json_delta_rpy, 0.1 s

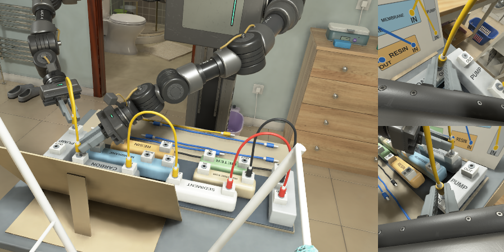R 606 -299 109, 54 70 -48, 79 -61 0, 13. L 721 -202 108, 58 -64 -50, -74 -67 0, 14. Base. Camera 1370 210 648, -83 -17 -53, -25 96 9

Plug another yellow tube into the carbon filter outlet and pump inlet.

{"right": {"position": {"x": 0.2, "y": -0.4, "z": -0.8}, "grip": 0.00}, "left": {"position": {"x": 0.2, "y": 0.1, "z": -0.8}, "grip": 0.00}}
